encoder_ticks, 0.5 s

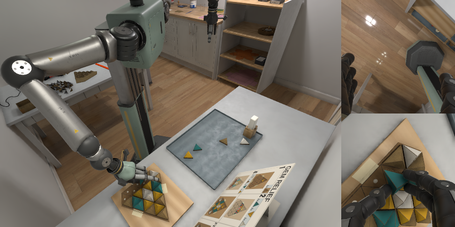R joints 73 122 -127 109 -22 13 52, 184 -558 914, 38 21 -90, 86 29 43, 17, tips 0 -18 145, 23 16 147, 0 16 147, -23 84 141. L joints -1 122 2 128 -69 25 -136, 367 423 1194, 0 0 -100, 0 -100 0, 126, tips 0 76 145, 23 -74 147, 0 -74 147, -23 -74 147. Torso joints 874. Base. Camera 465 -870 1653, -24 69 -68, 96 26 -7
2882,3441,607,3294,1802,2192,2639,17,0,-18,145,23,16,147,0,16,147,-23,84,141,2038,3442,2065,3508,1265,2336,499,126,0,76,145,23,-74,147,0,-74,147,-23,-74,147,874,0,0,2048

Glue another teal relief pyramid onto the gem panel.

2919,3418,531,3261,1854,2199,2645,17,0,-19,145,23,17,147,0,17,147,-23,84,141,2038,3441,2065,3507,1265,2336,498,126,0,76,145,23,-74,147,0,-74,147,-23,-74,147,874,0,0,2048
